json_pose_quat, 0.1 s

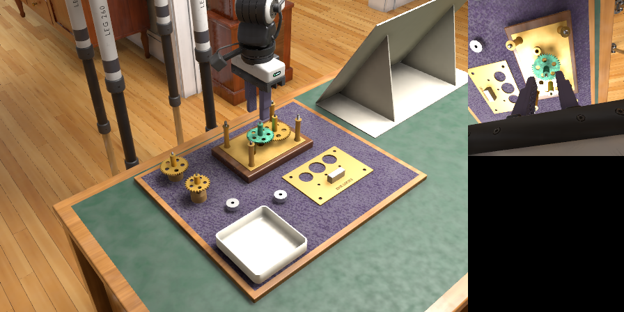R 729 -60 128, 1 0 -100, -100 -8 -1, 30. Base. Camera 1427 -560 697, -66 41 -63, 56 83 -4
{"arm": {"position": [0.729, -0.060, 0.128], "rotation": [0.001, -0.735, 0.678, -0.004], "gripper": 0.030}, "base": [0.000, 0.000, 0.000]}

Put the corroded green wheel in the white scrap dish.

{"arm": {"position": [0.728, -0.056, 0.128], "rotation": [0.000, -0.735, 0.678, -0.001]}}
